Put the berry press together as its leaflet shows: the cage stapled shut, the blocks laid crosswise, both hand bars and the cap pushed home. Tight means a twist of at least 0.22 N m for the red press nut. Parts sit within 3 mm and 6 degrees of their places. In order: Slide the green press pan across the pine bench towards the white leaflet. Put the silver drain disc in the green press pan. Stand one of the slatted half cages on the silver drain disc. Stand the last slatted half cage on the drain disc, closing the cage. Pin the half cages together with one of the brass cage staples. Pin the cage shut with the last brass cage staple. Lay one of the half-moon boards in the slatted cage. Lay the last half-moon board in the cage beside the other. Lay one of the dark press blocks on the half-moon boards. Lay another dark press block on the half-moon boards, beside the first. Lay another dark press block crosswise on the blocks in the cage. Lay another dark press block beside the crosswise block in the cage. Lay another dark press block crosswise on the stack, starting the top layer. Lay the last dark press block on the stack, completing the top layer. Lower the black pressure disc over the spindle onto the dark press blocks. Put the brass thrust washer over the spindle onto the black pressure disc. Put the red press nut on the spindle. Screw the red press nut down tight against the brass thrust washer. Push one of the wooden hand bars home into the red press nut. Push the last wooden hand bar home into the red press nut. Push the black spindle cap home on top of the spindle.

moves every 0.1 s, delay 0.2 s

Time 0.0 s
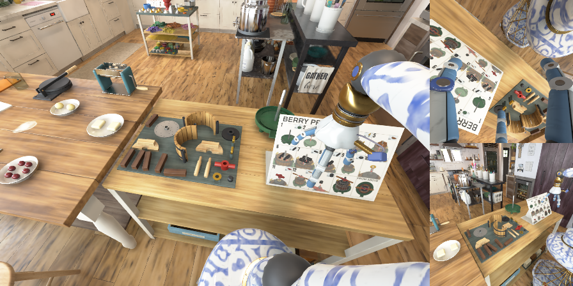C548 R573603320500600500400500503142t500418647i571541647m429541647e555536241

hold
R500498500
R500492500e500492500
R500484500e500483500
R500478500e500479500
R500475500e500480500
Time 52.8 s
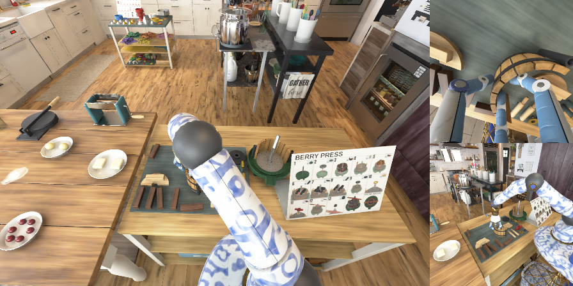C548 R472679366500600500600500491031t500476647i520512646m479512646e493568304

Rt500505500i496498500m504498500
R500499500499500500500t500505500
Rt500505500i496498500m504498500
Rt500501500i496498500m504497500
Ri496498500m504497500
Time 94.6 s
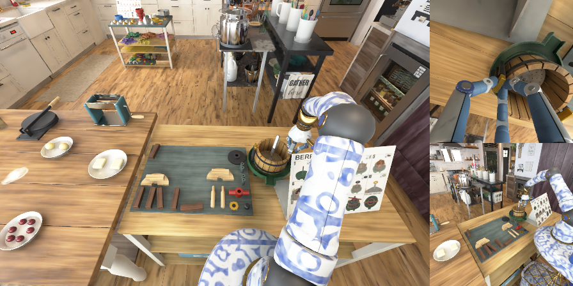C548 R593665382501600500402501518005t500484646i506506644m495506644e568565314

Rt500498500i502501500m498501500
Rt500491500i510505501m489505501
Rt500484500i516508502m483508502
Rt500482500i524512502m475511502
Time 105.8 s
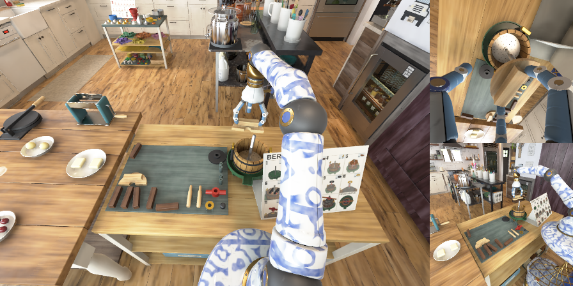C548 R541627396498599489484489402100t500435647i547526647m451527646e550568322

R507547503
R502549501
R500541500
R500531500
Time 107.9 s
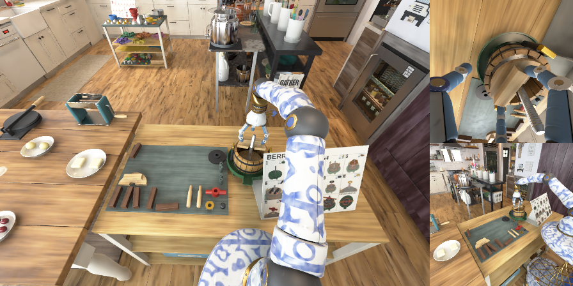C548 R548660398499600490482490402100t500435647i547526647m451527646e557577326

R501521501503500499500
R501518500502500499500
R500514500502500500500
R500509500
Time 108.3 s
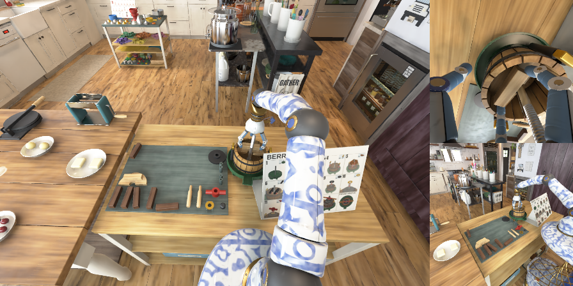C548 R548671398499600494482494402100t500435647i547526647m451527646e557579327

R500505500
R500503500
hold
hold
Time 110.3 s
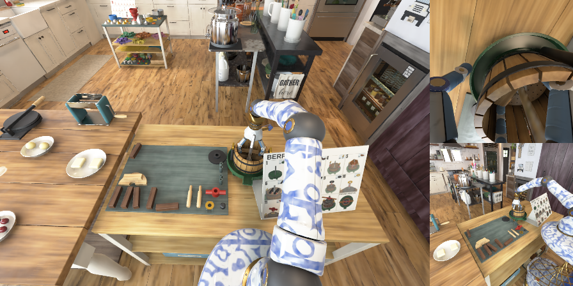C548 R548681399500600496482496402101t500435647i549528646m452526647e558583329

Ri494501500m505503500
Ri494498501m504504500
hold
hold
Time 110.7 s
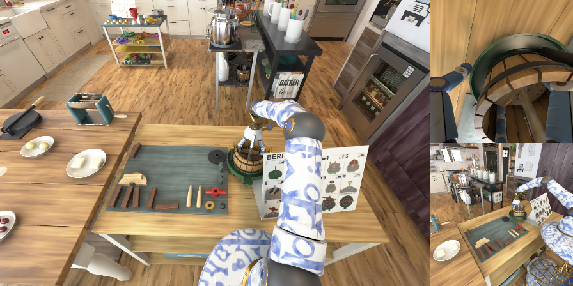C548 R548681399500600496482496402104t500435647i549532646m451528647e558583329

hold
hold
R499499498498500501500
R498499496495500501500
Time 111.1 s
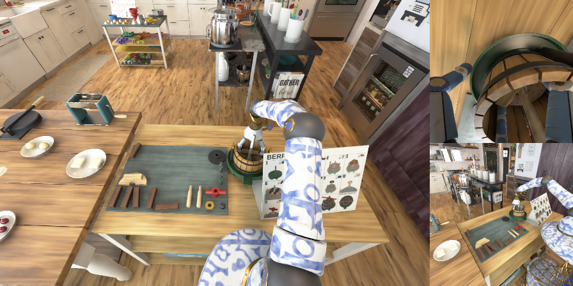C548 R549681399500600496482496402104t500435647i549530647m451530647e558582329

R498500495495500501500
R498500495495500501500
R498501496494500501500
R498502496494500501500i506499499m496497500
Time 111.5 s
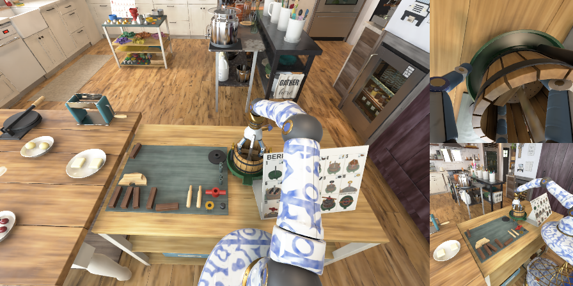C548 R548681397498599490482490402102t500435647i547530647m453530647e558585330

R498502496495500501500i507499499
R499502496495500501500i505500499m495499500
Rm495500499
R500500499499500500500m494501499
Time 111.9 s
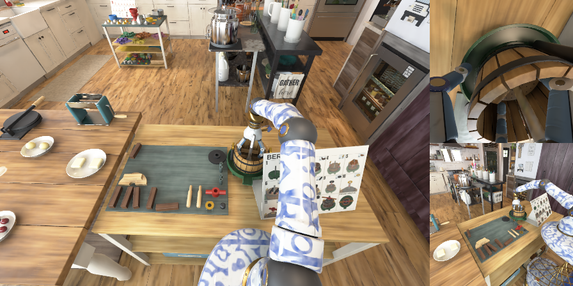C548 R547682395496598481482481403103t500435647i550529647m452528647e557589332

R500500499
hold
Ri492495500m499502500
Ri484491500m512495500
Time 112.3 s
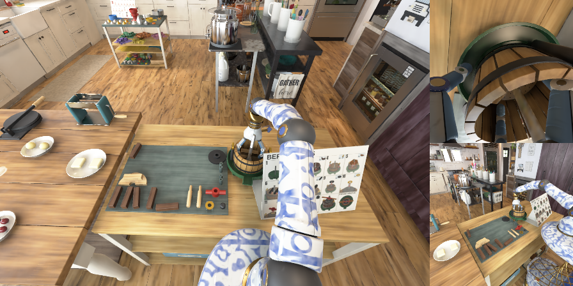C548 R547682395496598479483479404106t500435647i550529646m447529646e557591332

Rm518491500
hold
hold
hold
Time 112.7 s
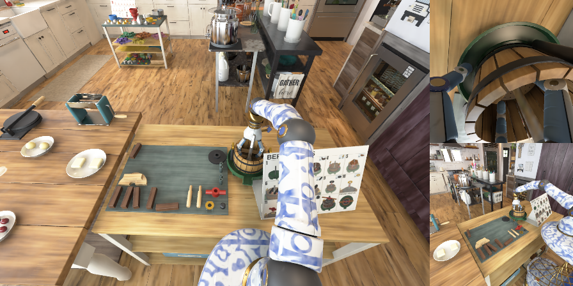C548 R547682395496598479482479404087t500435647i537521646m459523646e557591332

Ri499499500
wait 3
R500493500
R500485500
R500476500
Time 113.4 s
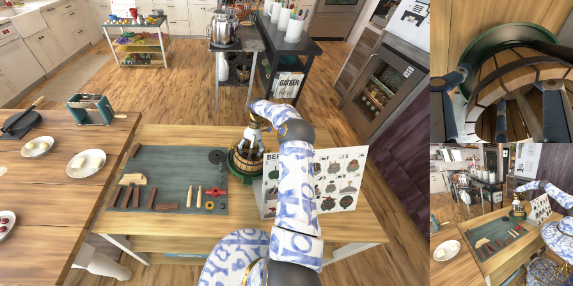C548 R547682395496598479482479404082t500435647i535520647m464520646e557591332

R500470500
R500473500
R500480499
R500487500
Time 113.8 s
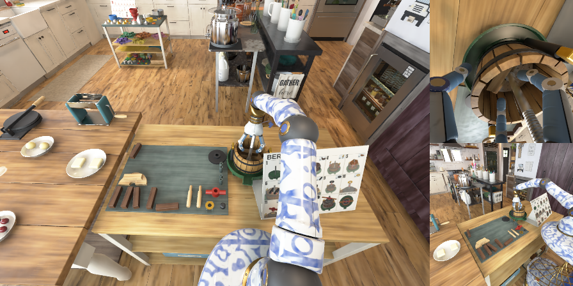C548 R547672395496598480482480404081t500435647i535520647m464520646e557586331

R500491500
R499495500
R500497500
hold
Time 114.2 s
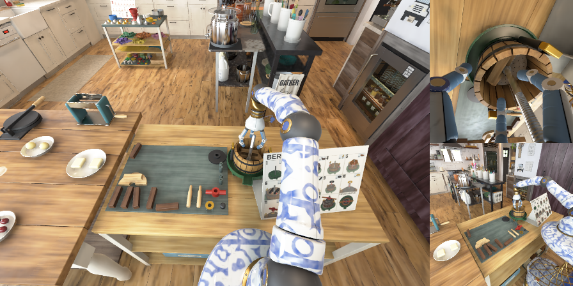C548 R547666395496598480482479404081t500435647i535520647m464520646e556583329

hold
hold
R500489500
R500475500
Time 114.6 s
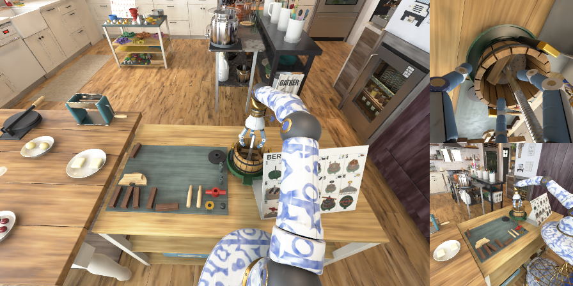C548 R547665395496598480482479404081t500435647i535520647m464520646e556583329

R500459499
R498449499
R491448498500499500500
R482457494
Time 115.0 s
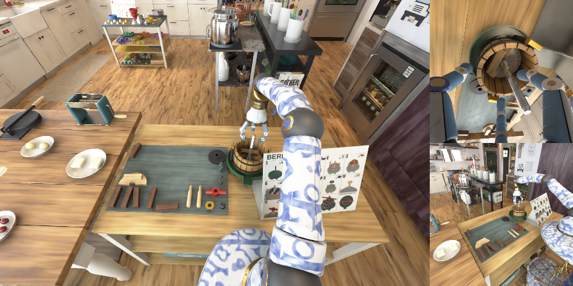C548 R547651395496598480482480404081t500435647i535520647m464520646e555579328

R466481489500498500500
R453505484501497500500
R447515483501496500500
R447516482502496500500
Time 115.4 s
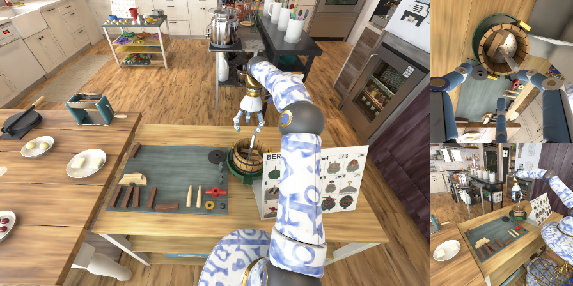C548 R536638392497598481485481403081t500435647i535520647m464520646e551572324

R447516482502497500500
R447516482502497500500
R447516483501497501500
R447516483501497501500
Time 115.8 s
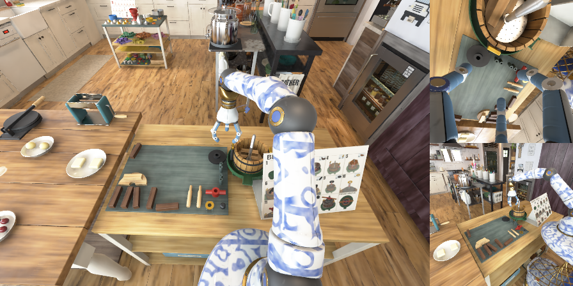C548 R512646384499599483490483402081t500435647i535520647m464520646e543566321

R447516483502497500500
R447516482502497500500
R448516482502496501500
R448517483502496501500
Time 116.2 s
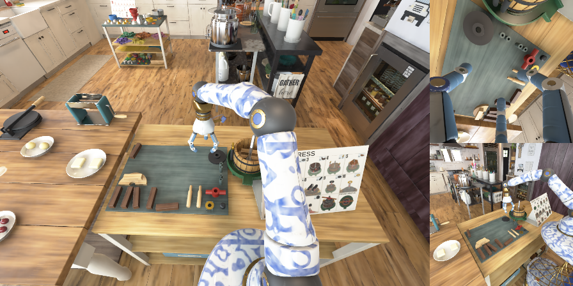C548 R488653376500599486495486401081t500435647i535520647m464520646e533566321

R450520484502497500500
R454524485502498500500
R471527490
R489528496501499501500
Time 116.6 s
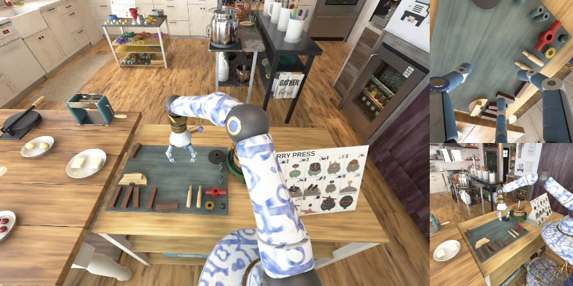C548 R466662369501599488500488401081t500435647i535520647m464520646e520571322

R498522499
R500515500
R500508500500500500500
R501504500
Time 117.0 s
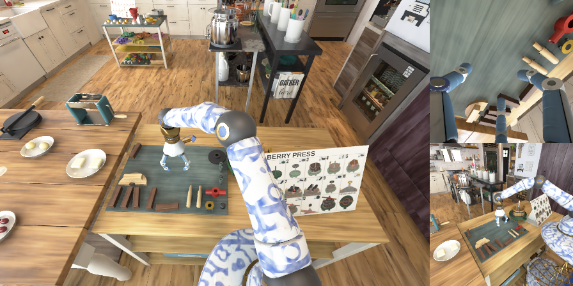C548 R460673367501599489501489401081t500435647i535520647m464520646e514577323

R501502500
hold
hold
hold
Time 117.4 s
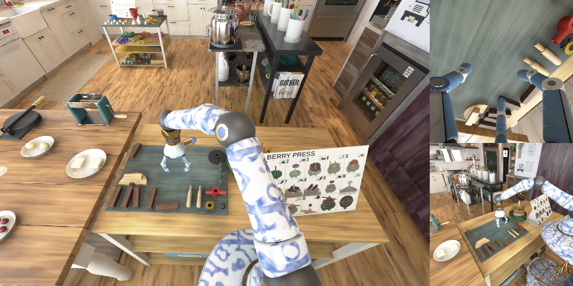C548 R461675367501599489501489401081t500435647i535520647m464520646e514578324

B500504500
B500511500
B500519500
B499526500
B499533500
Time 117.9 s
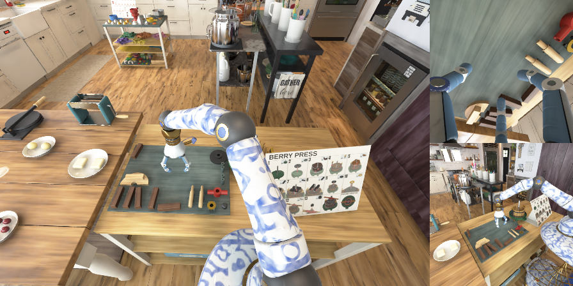C548 R460674367501599489501489401081t500435647i535520647m464520646e515578324

B499538500
B499542499
B500545499
B500546500
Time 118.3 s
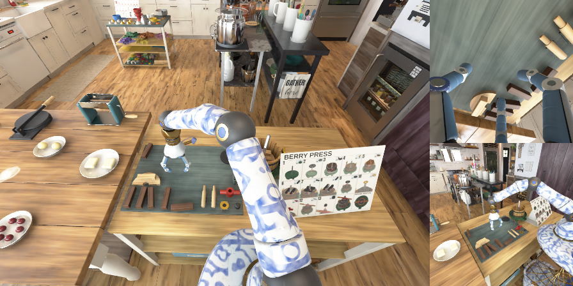C548 R461675367501599489501489401081t500435647i535520647m464520646e516578324

B499546500
B499544500
B499541500
B499537500
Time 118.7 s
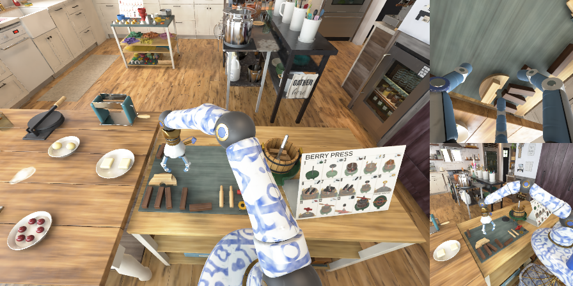C548 R461674367501599489501489401081t500435647i535520647m464520646e516578324

B499531499
B500524499
B500516500
B500508500
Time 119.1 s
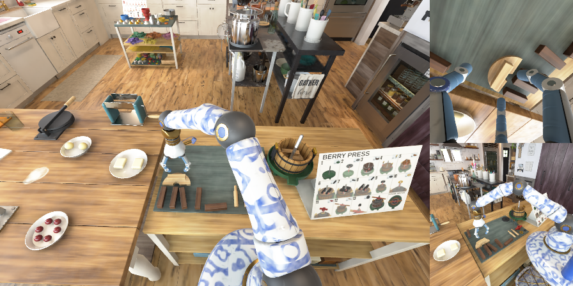C548 R461675367501599489501489401081t500435647i535520647m464520646e516578324

hold
hold
hold
Ri503502500m498501500
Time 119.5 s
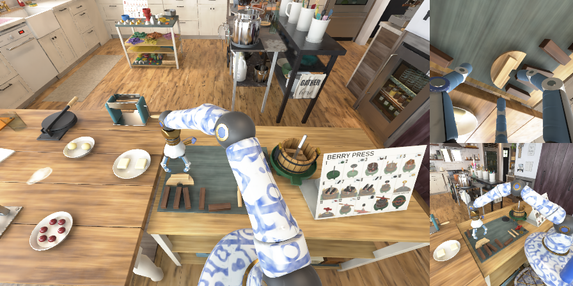C548 R460674367501599489501489401081t500435647i535520647m464520646e514578324

Ri519511500m482511500
hold
Ri516509500m485509500
Ri508505500m492505500
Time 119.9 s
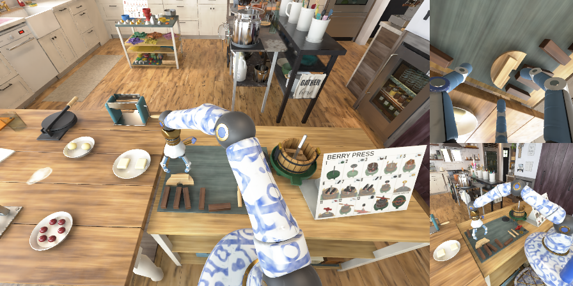C548 R461674367501599489501489401096t500435647i545526647m455526647e514578324

hold
Rm498501500
hold
hold
hold
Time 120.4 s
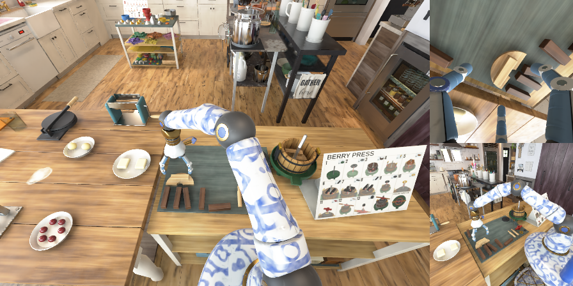C548 R461674367501599489501489401113t500435647i556533647m444533647e514578324

R500507500
R500516501
R500526503
R500532503
R500528501
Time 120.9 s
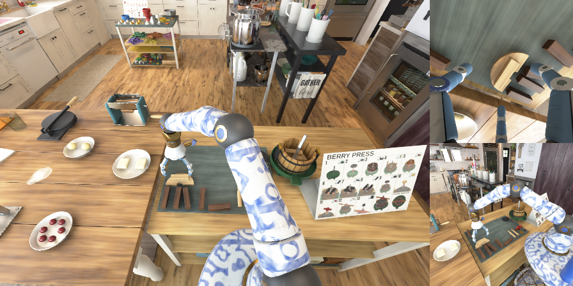C548 R460679368501599489501489401114t500435647i556533647m444533647e513580325

R501520500501501500500
R501510500
hold
hold
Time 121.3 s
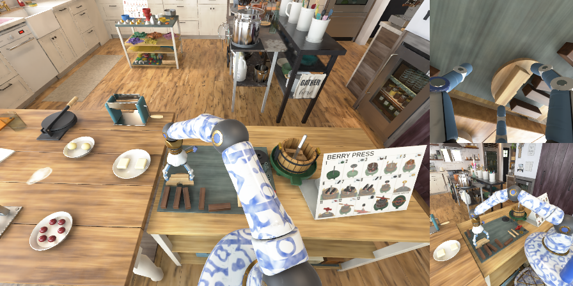C548 R461691368501599489500489401114t500435647i556533647m443533647e512587328

hold
Ri490494500m511494500
hold
Ri491495499
Ri493496499m506497499
Ri490496498m509496499
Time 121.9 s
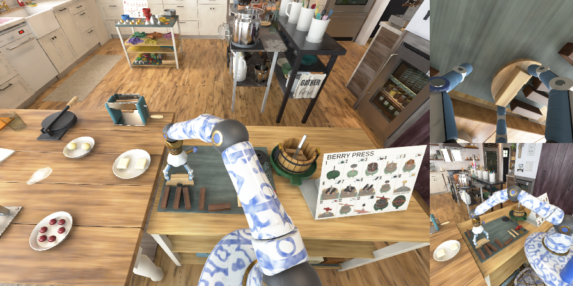C548 R461691368501599489500489401103t500435647i550529647m450529647e512587328

Ri488496498m513495498
Ri485497498m516495498
Ri483498499m519496498
Ri480499500m521498499
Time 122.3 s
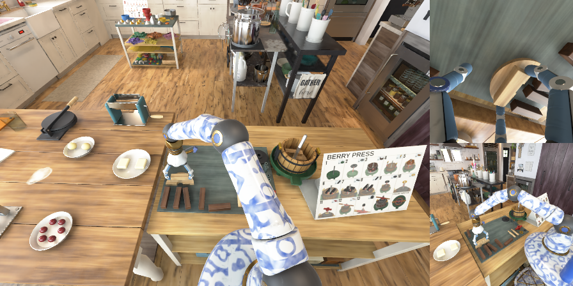C548 R461691368501599489500489401100t500435647i548525646m451526646e512587328

hold
hold
R500490500
R502480500500501500500
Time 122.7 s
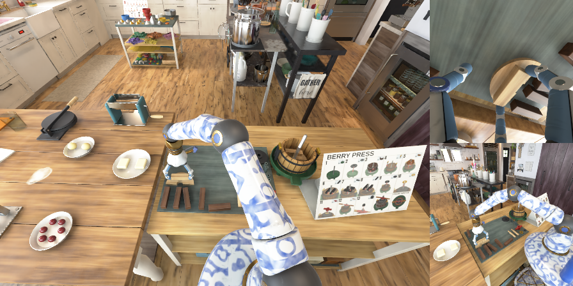C548 R461691368501599489500489401100t500435647i549527646m452525646e512587328

R512474500500508500500
R523472500501515499500
R532475501501522498500
R539480502501526497500
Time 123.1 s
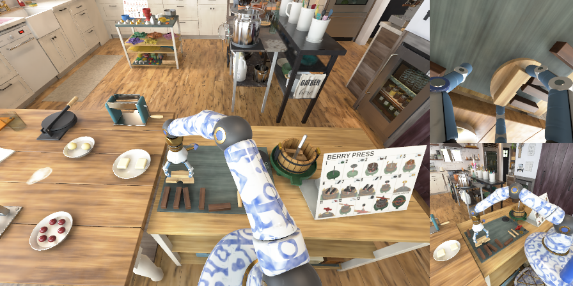C548 R463684369500599490495490401100t500435647i549527647m452525646e514582326

R541482501501528497500
R541482501501528497500
R541482501501528497500
R542483502501528498500
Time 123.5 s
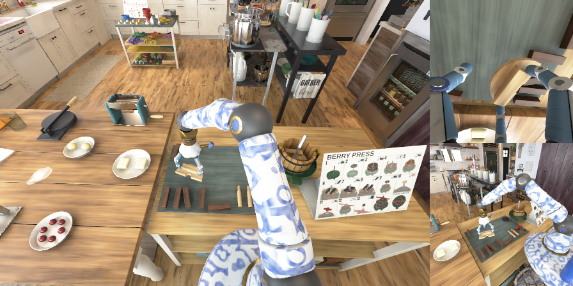C548 R479674369500600493458493409100t500435647i549527647m452525646e523569321

R542483501501528498500
R541482501502528498500
R541482502502527498500
R541483502501527498500
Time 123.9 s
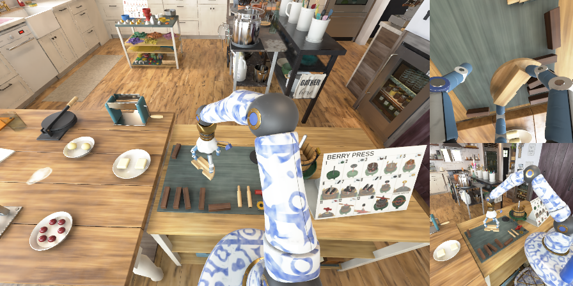C548 R497667369500600495424497436100t500435647i549527647m452525646e531559314

R541483501501528499500
R541482501502528499500
R541482501502527499500
R541483501501527499500
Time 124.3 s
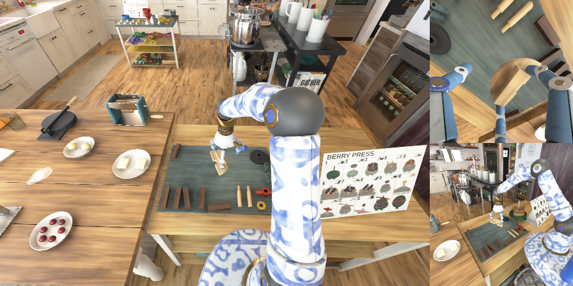C548 R515659370501600498404500474100t500435647i549527647m452525646e537552307

R541483501501528500500
R541482502502528500500
R541483502502528500500
R541483501502528500500
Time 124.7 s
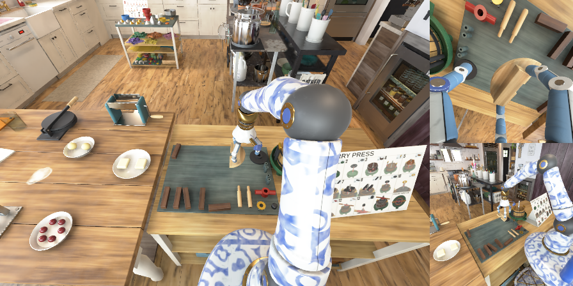C548 R533651370501600501401501516100t500435647i549527647m452525646e541547300

R541483501502527500500
R541482501502527500500
R541483502502528501500
R541483502502528501500
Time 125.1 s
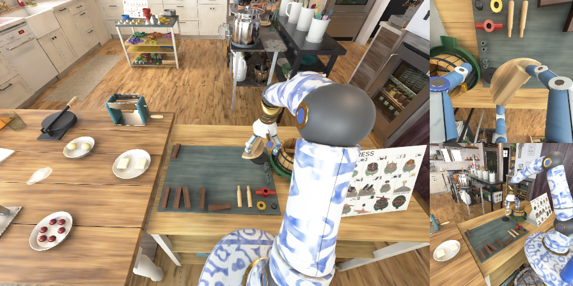C548 R552644371501600504417499556100t500435647i549527647m452525646e545545296

R541482501503528501500
R541482501503528501500
R541483501502527502500
R541484501502527502500
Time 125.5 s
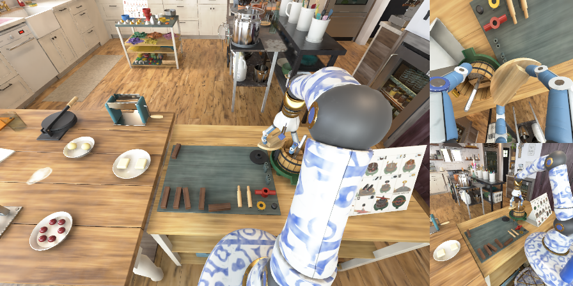C548 R570636372502600506449495586100t500435647i549527647m452525646e548544294

R541483502503528502500
R540486501503527502500
R535504501502524502500
R528525501502519502500
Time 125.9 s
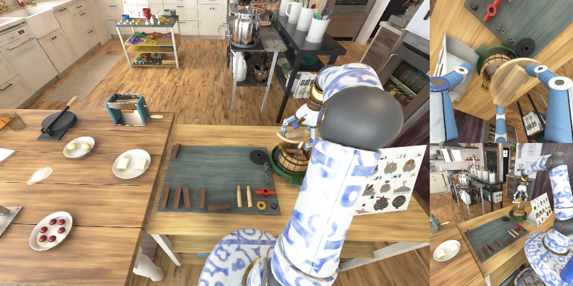C548 R588628372502600509490491599100t500435647i549527647m452525646e553545296

R516541501501510500500
R505549500
R500545500
R499534500501500500500e501508511
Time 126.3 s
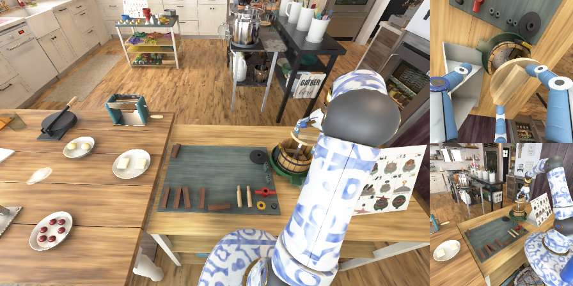C548 R600637373502599511518489598100t500435647i549527647m452525646e557550301

R499522499
R499514499
R499508500
R500504500
